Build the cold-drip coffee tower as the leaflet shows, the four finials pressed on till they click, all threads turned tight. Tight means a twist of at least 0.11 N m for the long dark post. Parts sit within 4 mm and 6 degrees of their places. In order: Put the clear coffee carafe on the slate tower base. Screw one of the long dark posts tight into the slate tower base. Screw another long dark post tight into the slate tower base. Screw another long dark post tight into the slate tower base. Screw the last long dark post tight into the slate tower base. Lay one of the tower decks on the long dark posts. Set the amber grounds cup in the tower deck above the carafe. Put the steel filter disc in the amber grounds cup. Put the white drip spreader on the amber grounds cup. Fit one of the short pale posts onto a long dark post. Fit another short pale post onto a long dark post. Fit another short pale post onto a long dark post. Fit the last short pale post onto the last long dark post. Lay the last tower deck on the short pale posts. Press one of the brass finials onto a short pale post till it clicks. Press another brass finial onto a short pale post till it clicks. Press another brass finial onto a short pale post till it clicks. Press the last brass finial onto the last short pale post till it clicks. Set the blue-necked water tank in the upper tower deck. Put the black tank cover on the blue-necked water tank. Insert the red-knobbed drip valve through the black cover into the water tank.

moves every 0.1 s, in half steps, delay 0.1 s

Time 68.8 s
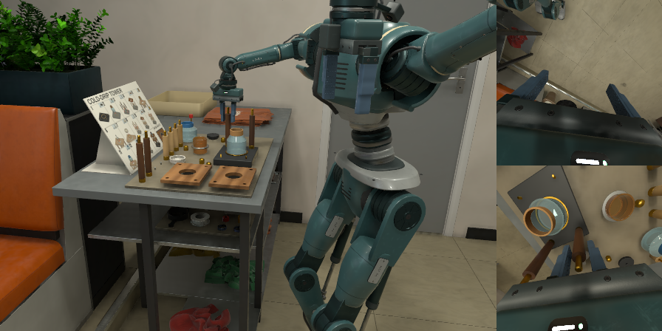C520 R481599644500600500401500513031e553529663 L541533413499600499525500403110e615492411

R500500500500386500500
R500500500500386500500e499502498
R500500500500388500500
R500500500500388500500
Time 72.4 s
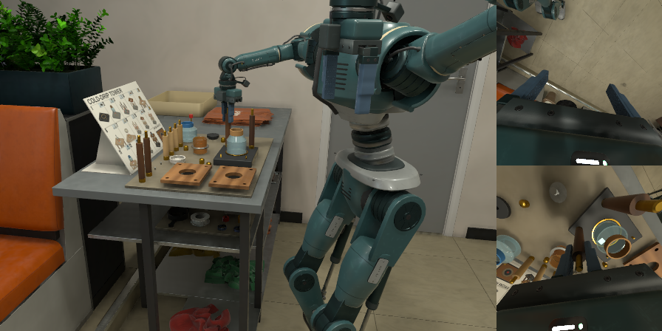C520 R481599644501600500575500433021e553529663 L541533413499600499525500403110e615492411

R500498503500488500500
R501498502500448500500
R502502499500406500500e502504499
R500502500500390500500
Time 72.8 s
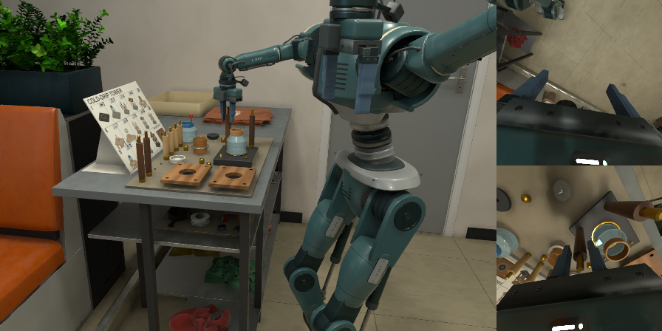C520 R481598644501600500585500448031e553529663 L541533413499600499525500403110e615492411

R500500500499388498500
R500500500499386498500
R500500500498388501500e502504499
R500500500500388500500
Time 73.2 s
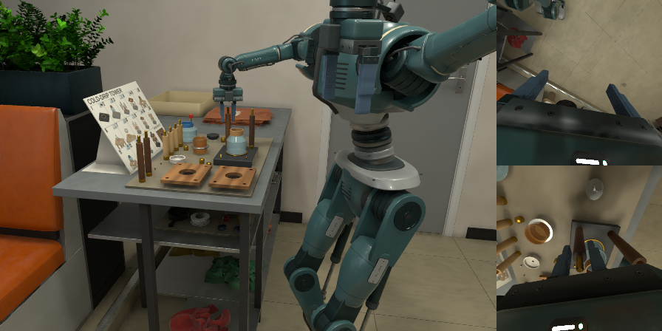C520 R481599644501600500595499530031e553529663 L541533413499600499525500403110e615492411

R500500500500386500500
R500500500500386500500
R500500500500388500500e504506499
R500500500500388500500
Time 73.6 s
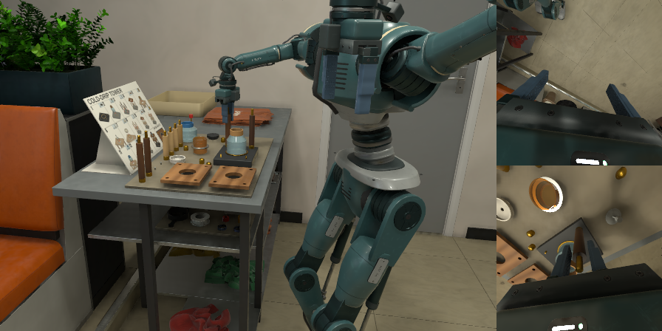C520 R481599644501600500538499592031e553529663 L541533413499600499525500403110e615492411

R500500500500386500500
R500500500499386498500
R500498500499388498500
R500500500500386500500e502504499
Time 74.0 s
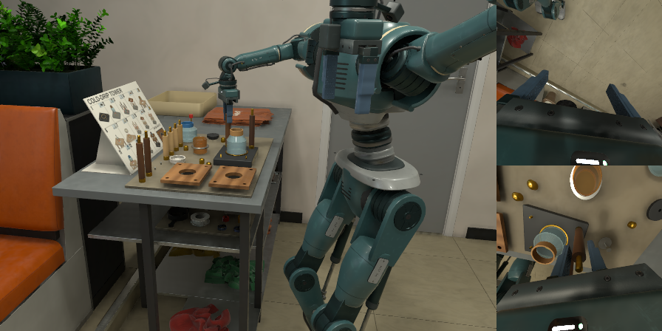C520 R481599644501600501445500584031e552528663 L541533413499600499525500403110e615492411

R500500500500388500500
R500500500500388500500
R500500500499386498500
R500500500499386498500e502502499
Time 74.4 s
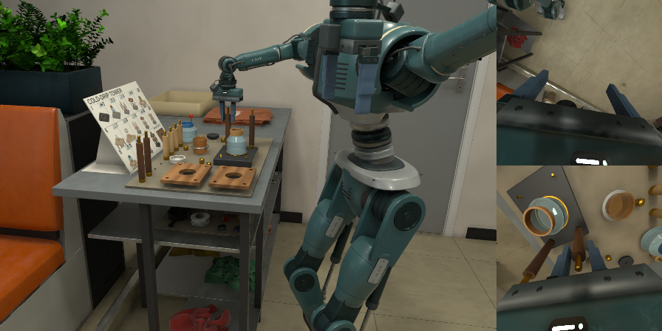C520 R481599644501600501403500523031e553529663 L541533413499600499525500403110e615492411

R500500500500388500500
R500500500500388500500
R501500502499386498500
R500500500499386498500e502504499
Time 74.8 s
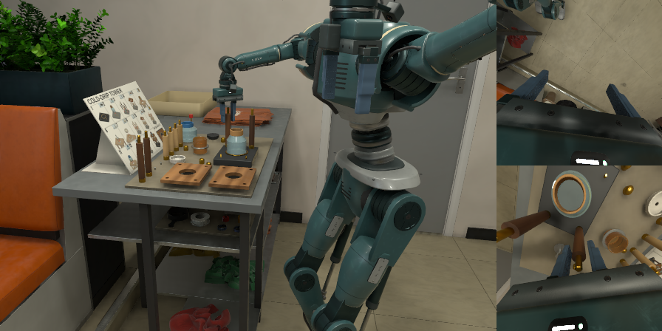C520 R481599644500600501419501441031e553528663 L541533413499600499525500403110e615492411

R500500500500394500479
R500500500500434500500
R500500500500482500470
R500500500500544500500
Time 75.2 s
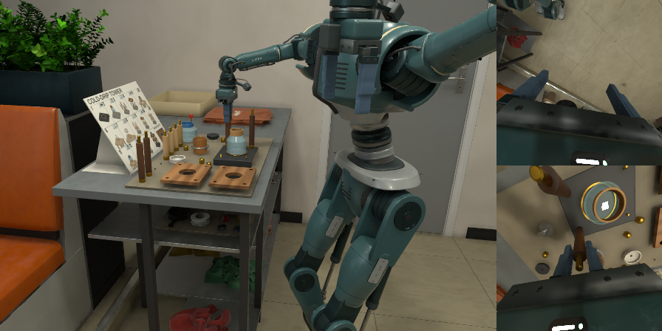C520 R481598644500600500478501402022e553529663 L541533413499600499525500403110e616492411

R501500502500592500500
R500500500500612500500e499504498
R500500500500614500500
R500500500500614500500
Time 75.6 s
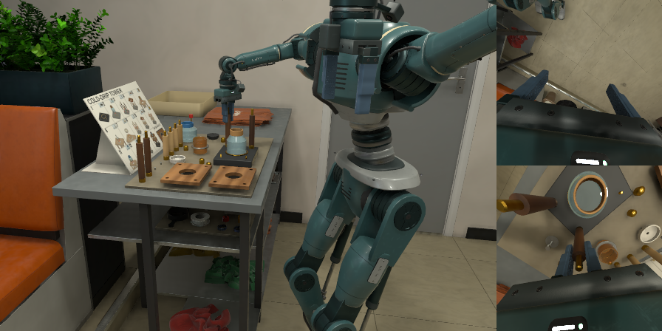C520 R481599644501600500429501429021e553529663 L541533413499600499525500403110e615492411

R500500500502614499500
R500500500502616499500e502506499
R500500500502614499500
R500500500502614499500
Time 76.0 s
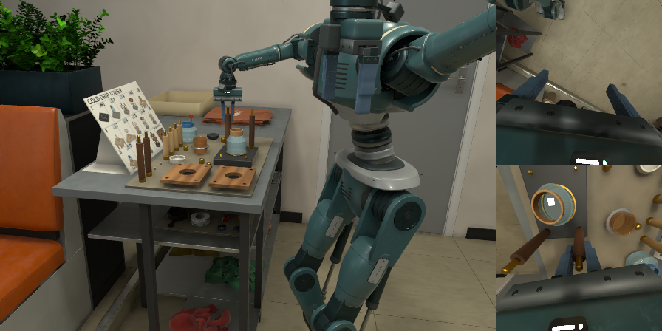C520 R481599644501600500400501509021e553529663 L541533413499600499525500403110e615492411

R500500500502616499500
R498500501502616499500e502506499
R498500501502614499500
R498500501502614499500
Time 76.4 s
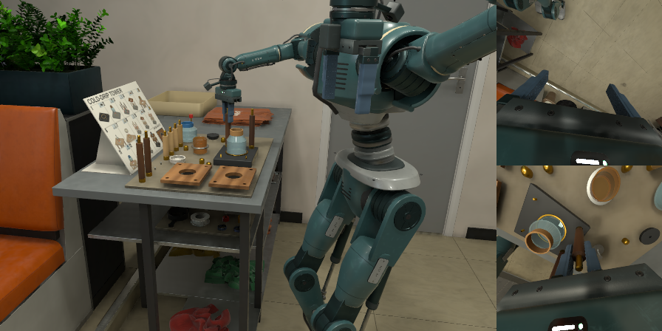C520 R481599644501600500444500583021e553529663 L541533413499600499525500403110e615492411

R498500501502616499500
R498500501502616499500
R498500501502614499500e499506498
R498500501500616500500
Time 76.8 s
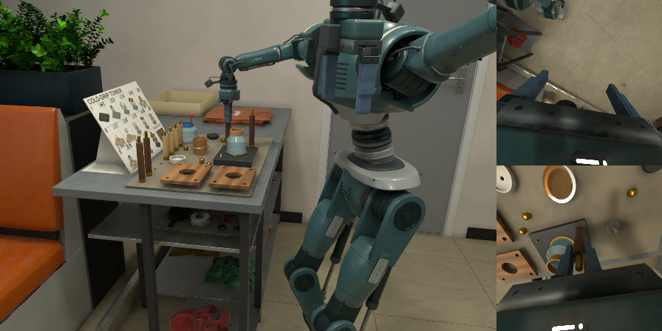C520 R481599644501600500528500596021e553529663 L541533413499600499525500403110e615492411

R498500501500608500500
R500500500502568499500
R500500500500526500500
hold
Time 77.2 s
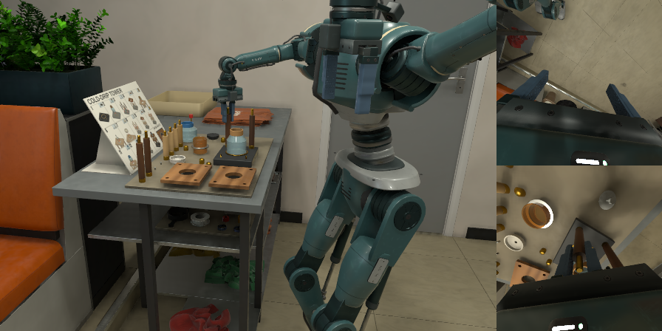C520 R481599644501600500584499555021e553529663 L541533413499600499525500403110e615492411

hold
R500500500500502500513
hold
hold
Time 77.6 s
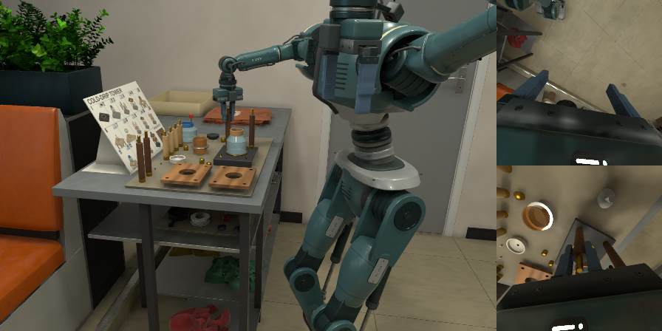C520 R481599644501600500585500552027e553529663 L541533413499600499525500403110e615492411

hold
hold
hold
R500468500
R498432497500498500500
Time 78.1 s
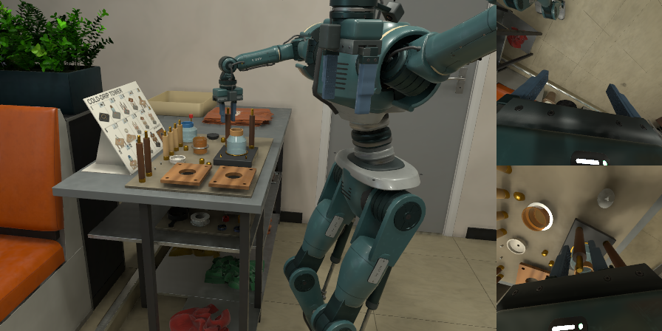C520 R481598644501600500585499552034e553529663 L541533413499600499525500403110e615492411

R489410486500486500500
R473406473500472500508
R446434448500450500500
R425472425502430499500
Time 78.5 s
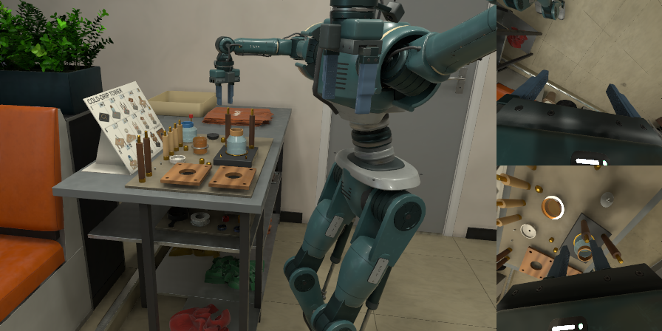C520 R477579640500600500576500565042e551529662 L541533413499600499525500403110e615492411

R413498413502418499500
R412510412500414500500
R412512412498414501500e395484451
R409514411498414501500e397482441
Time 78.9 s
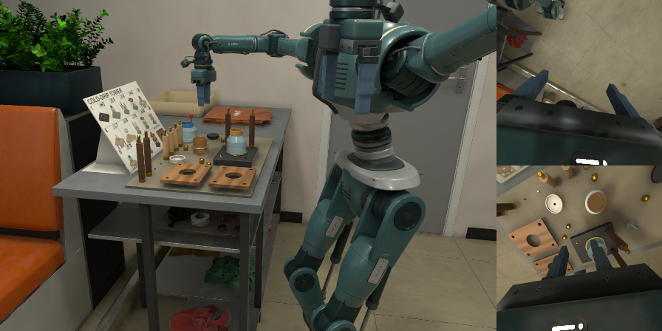C520 R458578620501600500523500597042e528526656 L541533413499600499525500403110e615492411

R410514413501414502500e401488433
R410512413501416502500e406494424
R409514411500416503500e411498415
R409514411500414503500e416502404
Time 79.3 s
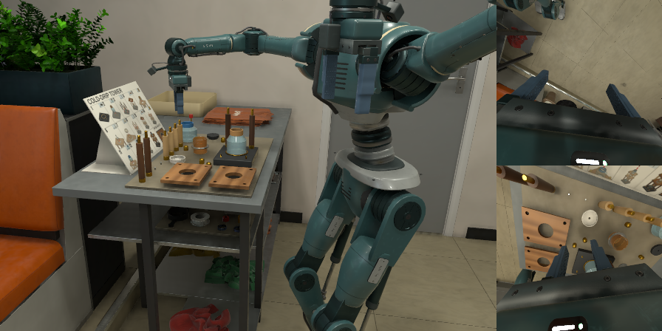C520 R438581601501600501459500591042e506523642 L541533413499600499525500403110e615492411

R410516413500414503500e425508396
R416518416500420503500e436510390
R439524439501440502500
R460528463501462502500
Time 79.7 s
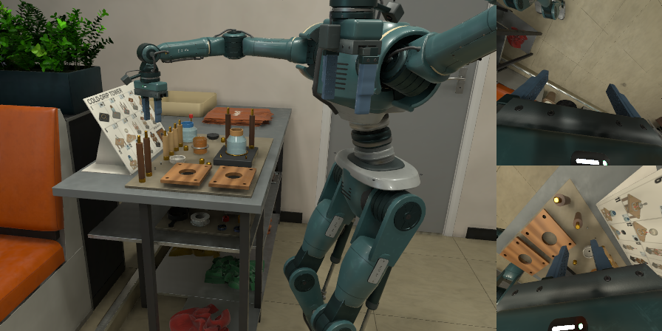C520 R419586580501600500411500547042e487525614 L541533413499600499525500403110e615492411

R480518485500484503500
R493506498500496503500
hold
hold
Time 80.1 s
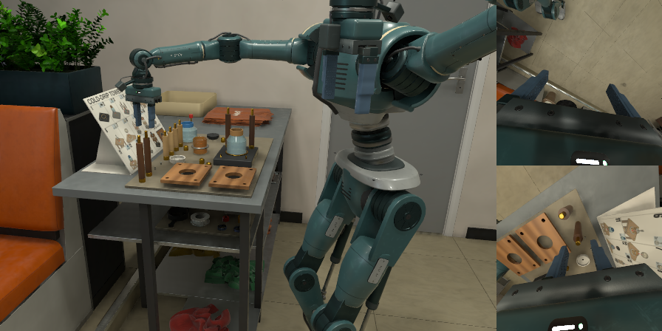C520 R417589578500600500408499540042e485526610 L541533413499600499525500403110e615492411

hold
hold
R500500500
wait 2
R500532497499500498500
R502562496498500497500
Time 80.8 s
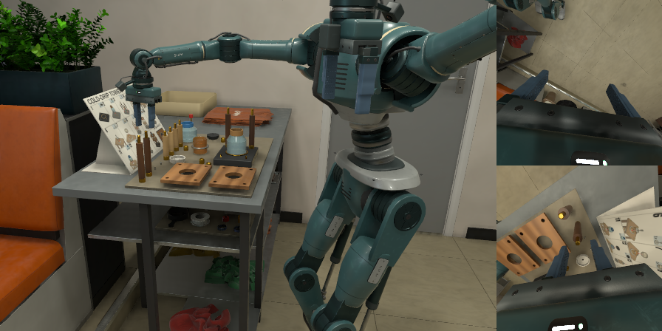C520 R417589578499600500408499540042e485526610 L541533413499600499525500403110e615492411

R503570498
R502562499
R500548500
R500532500
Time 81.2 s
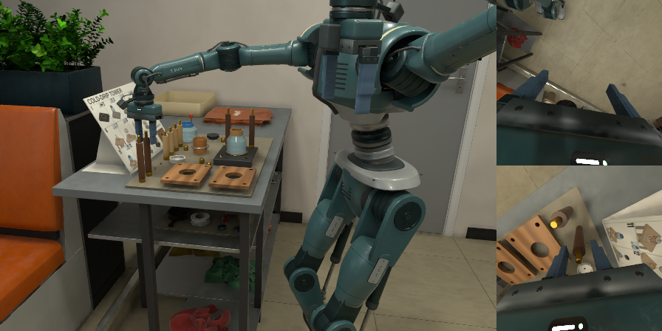C520 R417605578501600499408501540042e485534607 L541533413499600499525500403110e615492411

R500516500
hold
hold
R500500500500500500460
R500500500500500500460
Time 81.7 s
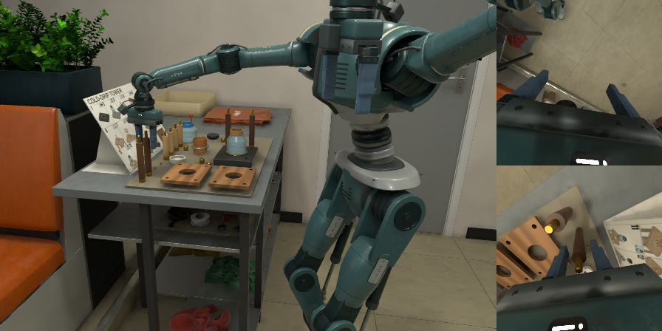C520 R417607578501600499408501540042e485535607 L541533413499600499525500403110e615492411

R500500500500500500462
hold
hold
hold
